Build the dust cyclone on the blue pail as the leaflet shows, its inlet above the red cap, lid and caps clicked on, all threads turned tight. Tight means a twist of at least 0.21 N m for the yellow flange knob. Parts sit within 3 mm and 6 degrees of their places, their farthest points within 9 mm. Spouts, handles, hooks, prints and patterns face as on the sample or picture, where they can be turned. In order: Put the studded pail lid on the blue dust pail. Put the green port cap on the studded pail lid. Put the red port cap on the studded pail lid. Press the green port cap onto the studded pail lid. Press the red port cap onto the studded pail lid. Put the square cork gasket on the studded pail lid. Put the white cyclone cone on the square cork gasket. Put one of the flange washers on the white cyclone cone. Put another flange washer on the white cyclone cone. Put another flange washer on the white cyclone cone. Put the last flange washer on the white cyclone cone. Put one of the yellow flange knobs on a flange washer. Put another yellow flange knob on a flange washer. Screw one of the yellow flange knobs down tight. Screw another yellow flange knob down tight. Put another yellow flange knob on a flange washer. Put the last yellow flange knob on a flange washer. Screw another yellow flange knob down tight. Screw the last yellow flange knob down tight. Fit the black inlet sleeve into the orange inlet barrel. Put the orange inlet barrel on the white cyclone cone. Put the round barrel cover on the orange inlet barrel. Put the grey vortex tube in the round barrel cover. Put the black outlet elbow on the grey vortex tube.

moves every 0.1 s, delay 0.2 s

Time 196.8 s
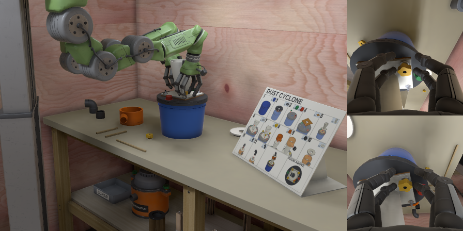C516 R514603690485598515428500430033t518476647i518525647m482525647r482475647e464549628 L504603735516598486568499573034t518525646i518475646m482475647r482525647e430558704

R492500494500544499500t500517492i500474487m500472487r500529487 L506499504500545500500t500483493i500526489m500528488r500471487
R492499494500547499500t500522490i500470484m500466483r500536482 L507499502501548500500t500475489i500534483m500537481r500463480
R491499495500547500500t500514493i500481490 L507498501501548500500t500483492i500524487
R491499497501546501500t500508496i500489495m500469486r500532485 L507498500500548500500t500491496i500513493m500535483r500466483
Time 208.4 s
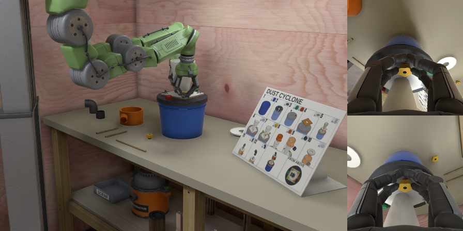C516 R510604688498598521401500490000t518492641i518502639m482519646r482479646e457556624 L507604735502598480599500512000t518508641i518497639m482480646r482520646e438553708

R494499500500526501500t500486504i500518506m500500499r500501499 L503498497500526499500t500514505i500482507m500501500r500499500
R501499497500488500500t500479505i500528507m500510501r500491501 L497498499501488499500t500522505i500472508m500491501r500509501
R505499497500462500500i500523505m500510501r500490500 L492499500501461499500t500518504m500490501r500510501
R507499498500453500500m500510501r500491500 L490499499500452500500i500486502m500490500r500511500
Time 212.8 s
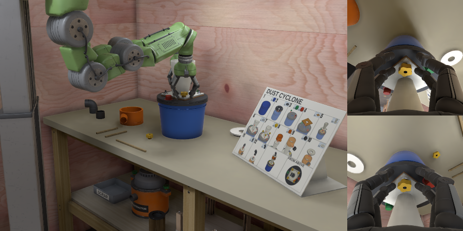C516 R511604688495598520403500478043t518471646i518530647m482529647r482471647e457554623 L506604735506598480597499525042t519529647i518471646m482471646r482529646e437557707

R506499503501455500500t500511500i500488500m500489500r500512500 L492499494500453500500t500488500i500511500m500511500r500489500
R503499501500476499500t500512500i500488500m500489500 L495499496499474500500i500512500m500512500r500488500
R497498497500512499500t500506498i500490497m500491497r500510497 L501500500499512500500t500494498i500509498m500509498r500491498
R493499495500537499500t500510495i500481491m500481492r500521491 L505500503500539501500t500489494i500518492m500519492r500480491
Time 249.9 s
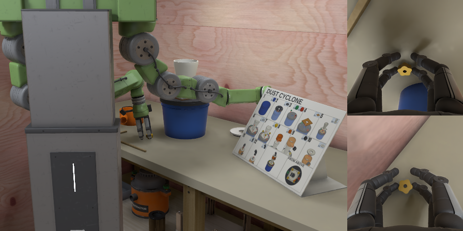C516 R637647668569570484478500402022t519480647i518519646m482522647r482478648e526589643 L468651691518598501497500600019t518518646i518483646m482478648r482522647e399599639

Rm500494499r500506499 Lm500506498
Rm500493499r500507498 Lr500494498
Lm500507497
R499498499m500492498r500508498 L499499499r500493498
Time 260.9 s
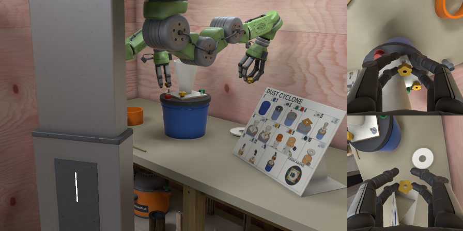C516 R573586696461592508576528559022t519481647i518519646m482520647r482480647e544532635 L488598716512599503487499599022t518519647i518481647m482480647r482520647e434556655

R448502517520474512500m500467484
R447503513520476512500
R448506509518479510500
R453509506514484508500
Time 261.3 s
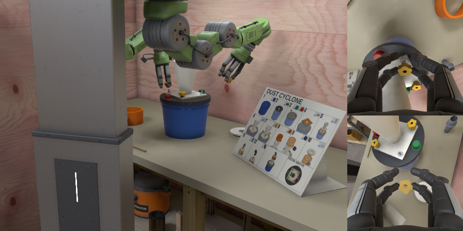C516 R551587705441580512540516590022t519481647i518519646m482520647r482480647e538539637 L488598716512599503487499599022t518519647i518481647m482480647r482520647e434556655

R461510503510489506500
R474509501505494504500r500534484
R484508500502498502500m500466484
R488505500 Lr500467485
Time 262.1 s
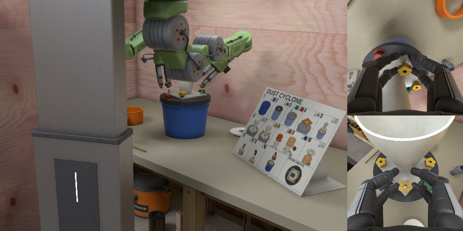C516 R528593708430570513518500598022t519481647i518519646m482520647r482480647e529549636 L488598716512599503487499599022t518519647i518481647m482480647r482520647e434556655

hold
R498499498m500465483
hold
R498500498r500535483 L499500498m500534484
R499501497 L500500497501500499500r500466484
R500501496i500499501e502506501 L500501496502500498500e500501500
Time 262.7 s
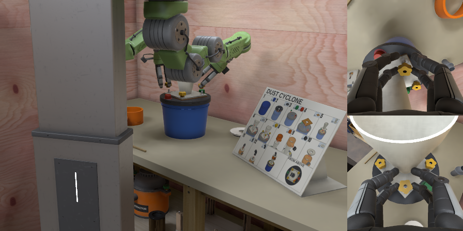C516 R528594709430570513518500598023t519481647i518520646m482520647r482480647e529549635 L488598716512599503487499599022t518519647i518481647m482480647r482520647e434556655

R500502496i500499500m500465482r500535482e502508501 L499503497m500534483
R499503497e501508502 L498504498r500466483e500502500
R499503499 L499503499
R498503500 L499503500
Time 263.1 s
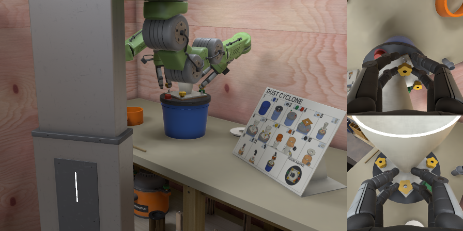C516 R528595708430570513518500598023t519481647i518519647m482520647r482480647e529552635 L489599715514599505487497599022t518519647i518481647m482480647r482520647e434557653

R498503499 L499504500
R498504498 L498505499m500535483
R499506498m500465482r500536482 L498505498r500465483
R499506498 L499504499
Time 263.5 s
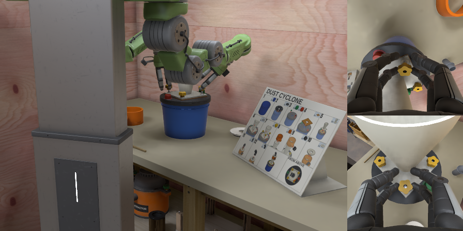C516 R528596708430570513518500598022t519481647i518519646m482520646r482480647e529554635 L489601715514599505487497599022t518519647i518481647m482480647r482520647e434559653

L499502499
hold
Lm500535482r500465482
hold
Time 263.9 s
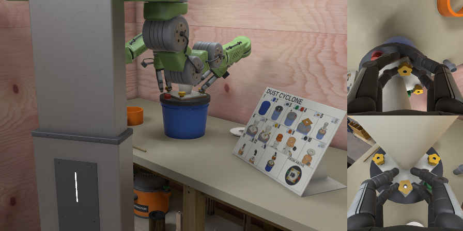C516 R528599708430570513518500598022t519481647i518519646m482520646r482480647e529555635 L489602715514599505487497599022t518519647i518481647m482480647r482520647e433559653

Rt500496500i500505500m500469484r500532483
Rt500490500i500510500m500475487r500526486 Lr500464482
R499498499t500489500i500512500m500478488r500522487
R500497499m500480489r500520488
R502495498m500482490r500518490
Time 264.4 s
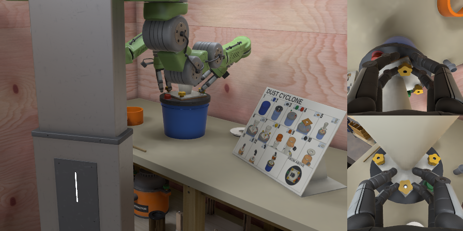C516 R528599708430570513518500598038t519472647i518527647m482521646r482480646e529555635 L489602715514599505487497599022t518519647i518481647m482480646r482520647e433559653

R506491497m500484492r500516491
R510487497m500485493r500515492
R510487496502499499500m500487494r500513493
R507492497504495498500m500489496r500512496 Lr500464481
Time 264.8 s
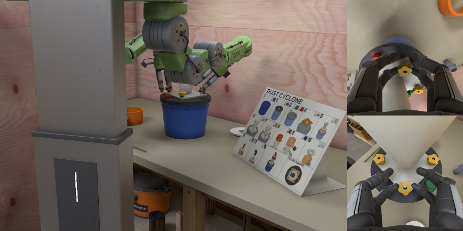C516 R531596707430570513518500598046t519469647i518531647m482520643r482479643e530552635 L489602715514599504487497599022t518519647i518481647m482480646r482520647e433559653

R505496498510489496500m500491497r500510497
R504499498515483493500m500493498r500508498
R505500497520478491500m500495499r500507499
R505499496523474490500t500504500i500496500m500500502r500500502
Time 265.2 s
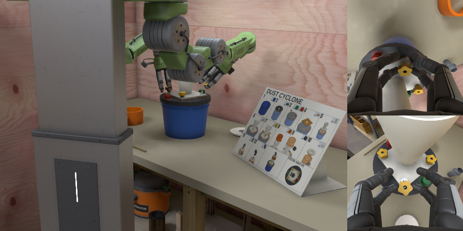C516 R534595707431572512506489599046t519469647i518531647m482521643r482478643e532551635 L489602715514599504487497599022t518519647i518481647m482480646r482520647e433559653

R505500496523472489500t500504499i500495499
R504500497523471489500t500509497i500488497m500493499r500507499e499503502
R503499498522470489500t500501500i500498500m500505502r500496502e498499502
R502499498521469489500m500507502r500495502e497497502
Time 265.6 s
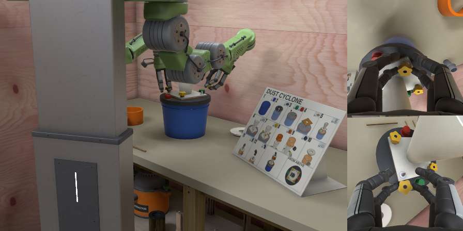C516 R537595706438578512465459584039t519472646i518528646m482522645r482477645e531555635 L489602715514599504487497599022t518519647i518481647m482480646r482520647e433559653

R501500498520469489500m500508502r500494502
R500499498519469490500m500503500r500497500e496499502 Le502505502
R500499498518468490500r500499500e495496501
R500498499518467489500e495497501
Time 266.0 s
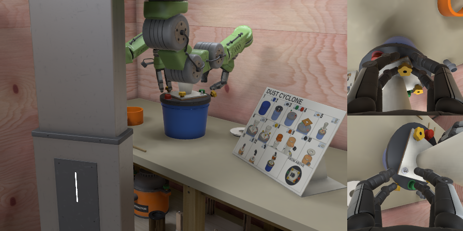C516 R539596705447584510423448537037t519473647i518526646m482528647r482472647e529555635 L489602715514599504487497599022t518519647i518481647m482480646r482520647e433560653

R499499499517467489500m500499500r500501500e494501501
R498499499516467490500e494501502
R497498499515466490500e493500502
R496498499514466489500e492498501 Le501500501
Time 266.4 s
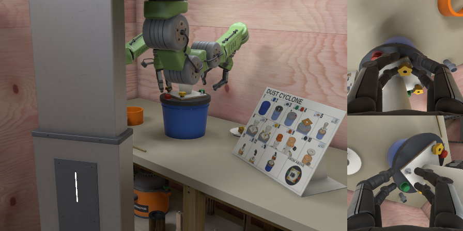C516 R540596705456590508411458482038t519473647i518526646m482527647r482473647e526554635 L489602715514599504487497599022t518519647i518481647m482480646r482520647e434560653

R496498500513466489500e491498501 Le501501502
R495498500512465490500e492500503
R494499500511464490500e492502504
R492498501510465490500e490501504
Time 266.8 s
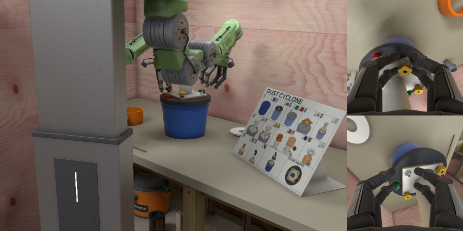C516 R539595705466594507425477438038t519473647i518526646m482527647r482473647e523554635 L489602715514599504487497599022t518519647i518481647m482480646r482520647e434560653

R491498501508466491500e490499503 Le501501501
R491498501506471492500e491501504
R493499500504479494500e493502503
R494500500502488497500e496500502
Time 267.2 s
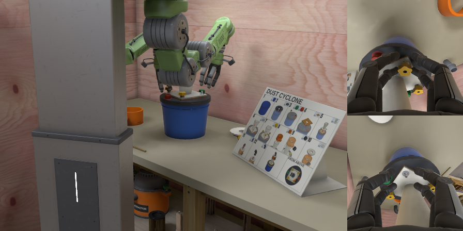C516 R536595706477597505469497405038t519473647i518526646m482527647r482473647e518554636 L489602715514599505487497599022t518519647i518481647m482480646r482520647e434561653

R497500500501495499500e499498501
R498499499
hold
hold
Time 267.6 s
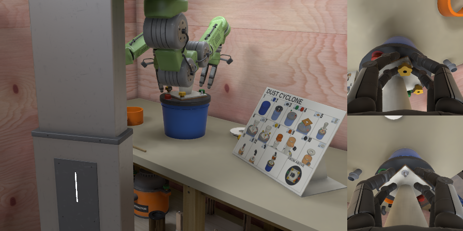C516 R535596706479598504480500402038t519473647i518526646m482527647r482473647e517554636 L489602715514599504487497599022t518519647i518481647m482480646r482520647e434561653

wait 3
R499499498
hold
hold
R499493499
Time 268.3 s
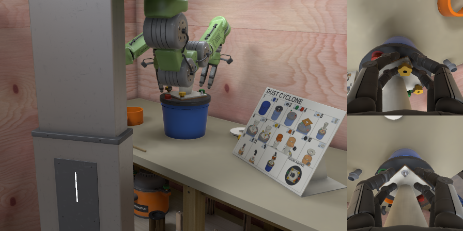C516 R535596706479598504479500402038t519473647i518526646m482527647r482473647e517554635 L489602715514599504487497599022t518519647i518481647m482480646r482520647e434561653

R502488498500500498500t500498500i500503500m500503500r500497500
R511489493499500495500t500497500
R520495489498501492500i500503500
R529508485497501489500e504507498
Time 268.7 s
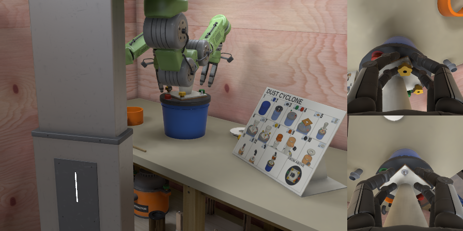C516 R537593706481598504480500402040t519472647i518528646m482528647r482472647e517552635 L489602715514599504487497599022t518519647i518481647m482480646r482520647e434561653

R535520483497501487500e503514494
R537528482497501486500
R536530483497502485500
R534533483497502485500
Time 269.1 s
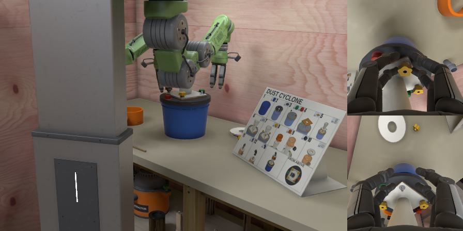C516 R551598699498600500478499402044t519470647i518530646m482530647r482470647e519558632 L489602715514599505487497599022t518519647i518481647m482480646r482520647e434561653

R533535484497501486500
R531538485497501487500
R528540486498501488500
R521541489498501491500
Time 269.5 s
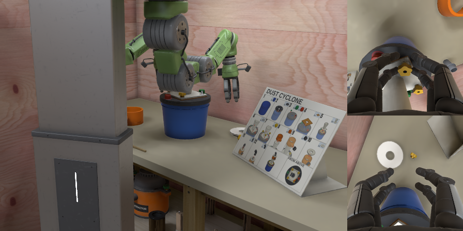C516 R568613692518598495475499403044t519470647i518530646m482530647r482470647e520572629 L489602715514599504487497599022t518519647i518481647m482480646r482520647e434561653

R514538492499500493500
R506528496
R501518498
R499508499
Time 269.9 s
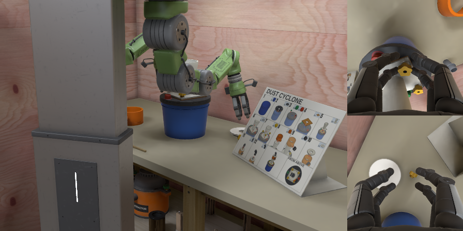C516 R577630688529595492475499403044t519470647i518530646m482530647r482470647e519581627 L489602715514599505487497599022t518519647i518481647m482480646r482520647e434561653

hold
hold
hold
R498500498501503501500
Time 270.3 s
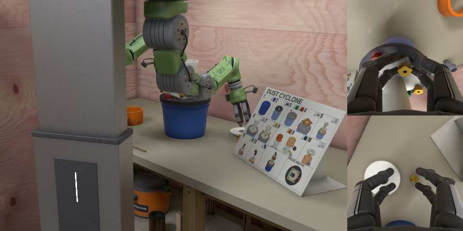C516 R577634688529595492475500403044t519470647i518530646m482530647r482470647e519582626 L489602715514599504487497599022t518519647i518481647m482480646r482520647e434561653

R498501495503508503500
R498503490506514506500
R498505486508520509500
R499507484508525512500
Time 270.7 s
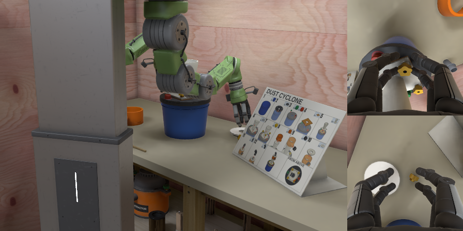C516 R577634686526596493467502406044t519470647i518530646m482530647r482470647e520582626 L489602715514599504487497599022t518519647i518481647m482480646r482520647e434561653

R499509483508527514500
R498511484506524513500
R498512488504519510500
R499512493502511505500
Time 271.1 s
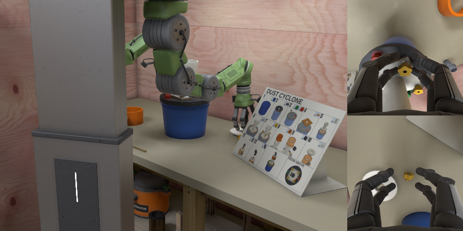C516 R576639679504600500431503427044t519470647i518530646m482530647r482470647e524582619 L489602715514599504487497599022t518519647i518481647m482480646r482520647e434561653

R499510497
R498506499
R498501499500500500500
hold
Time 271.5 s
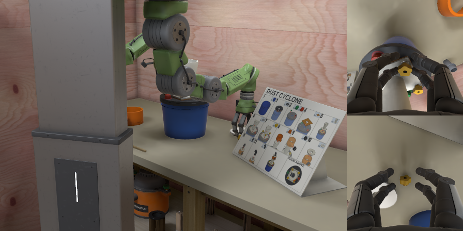C516 R576644678499600501424500435044t519470647i518530646m482530647r482470647e525583618 L489602715514599504487497599022t518519647i518481647m482480646r482520647e434561653

hold
R499505500
R499512500500499500500t500503500i500498500m500497500r500503500
R499514500t500504499i500495499m500494499r500506499
R499512499t500502500i500498500m500498500r500503500
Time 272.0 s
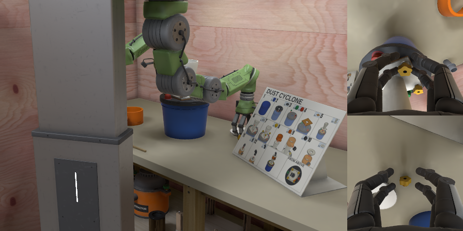C516 R576646678499600501424500435044t519470647i518530646m482530647r482470647e526584618 L489602715514599505487497599022t518519647i518481647m482480646r482520647e434561653

R499506499t500505500i500496500m500495500r500506500
R499501500i500496500m500496500r500505500
R499499500t500505500i500496500m500495500r500505500
Rt500505500i500496500m500495500r500504500
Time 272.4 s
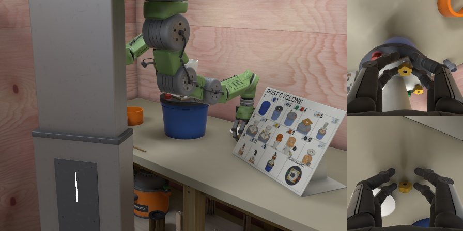C516 R576650678499600501425500434035t519475647i518526646m482525647r482476647e526585618 L489602715514599504487497599022t518519647i518481647m482480646r482520647e434561653

R498499499i500496501m500501500r500501500
Ri500496501m500501500
Rt500505498i500493498m500490497r500511497
Rt500510496i500486494m500481494r500519493
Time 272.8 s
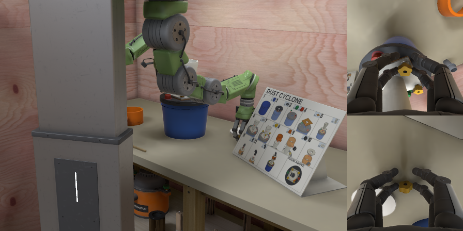C516 R576651678499600501425500434026t519480647i518522646m482523647r482478647e526585618 L489602715514599504487497599022t518519647i518481647m482480646r482520647e434561653

Rt500510496i500486494m500480493r500519493
R499495499t500505498i500493497m500483494r500516494
R499491500t500492503i500509504m500496500r500501500
R498486502r500502500
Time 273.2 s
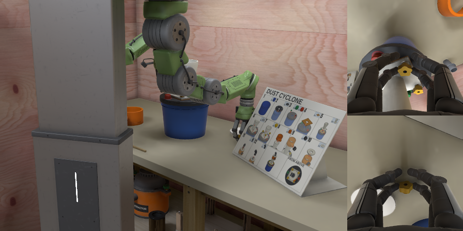C516 R576651678499600501425500434002t519490643i518508642m482522646r482480646e526585618 L489602715514599504487497599022t518519647i518481647m482480646r482520647e434561653

R497482503m500495500
R496480504500501501500r500504500
R496480505500503501500m500493499
R495480506501506502500r500506499
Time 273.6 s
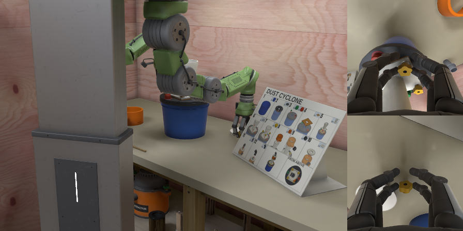C516 R575644679499600501425500434020t519481646i518518646m482522647r482478647e526582619 L489602715514599504487497599022t518519647i518481647m482480646r482520647e434561653

R493480508501510505500m500493498r500507498
R491479511501516508500m500493498r500508498
R489478513501521510500m500492498e509483509
R487478514501525512500r500509498
